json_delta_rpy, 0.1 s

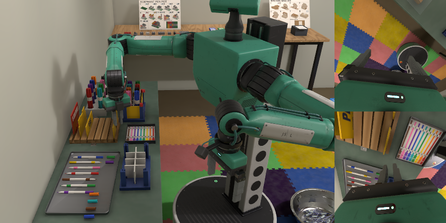R 527 -148 119, 0 0 -100, -100 -5 0, 16. L 436 516 250, 0 0 -100, 0 -100 0, 110. Base. Camera 880 1067 850, -39 -79 -48, -90 44 0

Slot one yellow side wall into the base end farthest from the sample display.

{"right": {"position": {"x": -1.0, "y": -11.9, "z": -2.1}, "rotation": {"roll": 0.0, "pitch": 0.0, "yaw": -4.0}}}
